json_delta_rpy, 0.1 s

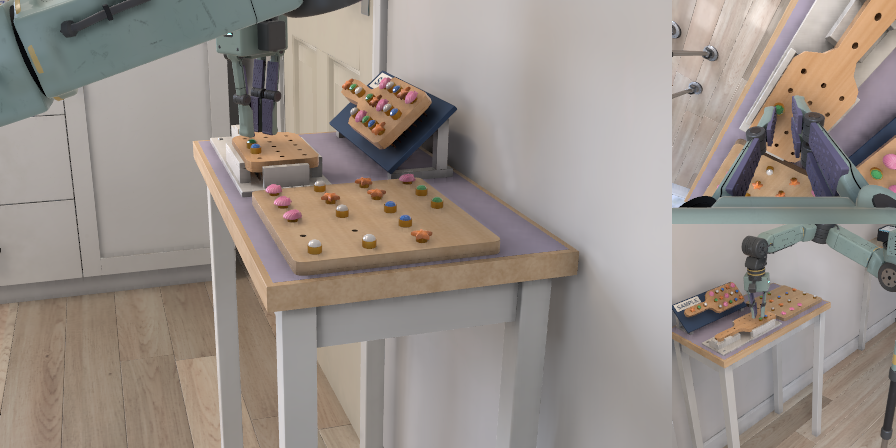R 559 386 62, 0 0 -100, 81 59 0, 18. Camera 412 -730 317, 21 92 -34, 97 -23 0

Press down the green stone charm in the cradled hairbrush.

{"arm": {"grip": 0.00}}
